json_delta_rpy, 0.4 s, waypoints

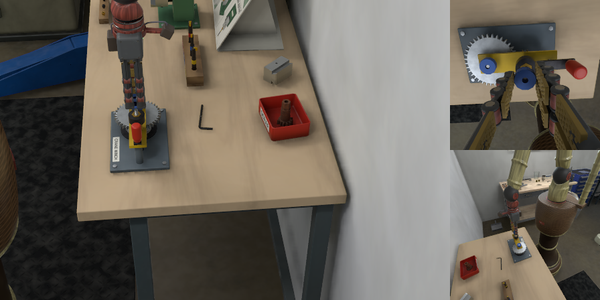R 490 -8 166, 0 -1 -100, -36 -93 1, 29. Camera 69 -1293 1181, 34 67 -66, 90 -44 1

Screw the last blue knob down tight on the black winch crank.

{"arm": {"position": {"x": 0.0, "y": 0.1, "z": -4.0}, "rotation": {"roll": 0.1, "pitch": 0.0, "yaw": 0.1}, "grip": 0.16}}
